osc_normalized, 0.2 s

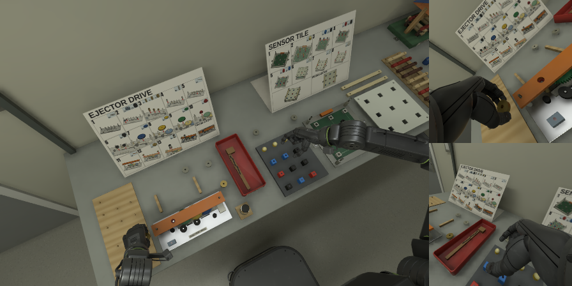R 529 -159 163, -8 49 -87, 99 17 0, 32, tips 13 9 105, 12 70 105, 5 36 62, -8 34 56, -18 33 50. L 485 392 102, 0 0 -100, -100 -1 0, 19, tips 13 -23 104, 20 -55 105, 5 -54 105, -8 -34 49, -18 -33 45. Base. Camera 345 216 940, 37 -18 -91, -44 -90 0

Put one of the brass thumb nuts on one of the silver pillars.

[0.000, 0.000, 0.000, 0.000, 0.000, 0.000, 0.20, 0.000, 0.000, 0.000, 0.000, 0.000, 0.000, 0.000, 0.000, 0.000, 0.000, 0.000, 0.000, 0.000, 0.000, 0.000, 0.038, -0.103, -0.013, 0.000, 0.000, 0.000, 0.89, 0.000, 0.000, 0.000, 0.000, 0.000, 0.000, 0.000, 0.000, 0.000, 0.000, -0.006, -0.010, -0.002, -0.006, -0.004, 0.000, 0.000, 0.000]
